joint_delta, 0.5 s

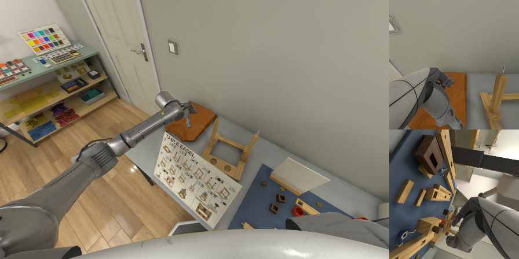R joints -24 74 -90 63 45 96 -83, 47 -617 108, 91 3 -42, -3 100 0, 14, tips 15 29 134, 17 71 135, 7 47 80, -11 44 71. L joints 46 19 -51 82 41 -57 50, 691 -57 214, -19 -37 -91, -95 30 8, 104, tips 9 10 133, 25 -112 135, 6 -113 135, -11 -113 131. Torso joints 883. Base. Camera 128 -12 825, 62 -6 -78, -11 -99 0

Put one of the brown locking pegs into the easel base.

R496460500447512499519499t500500500i500500500m500500500r500500500 L500500500499500500500500 B500500500
